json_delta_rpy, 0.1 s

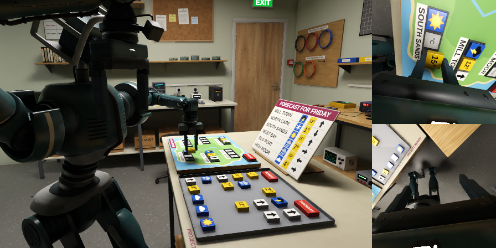R 358 -214 365, 0 0 -100, 0 -100 0, 110. L 228 419 72, 1 0 -100, 84 54 1, 35. Base. Camera 648 -583 433, -40 89 -22, 92 40 -2

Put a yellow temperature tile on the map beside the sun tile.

{"left": {"position": {"x": -5.6, "y": 3.3, "z": -3.8}, "grip": 0.24}}
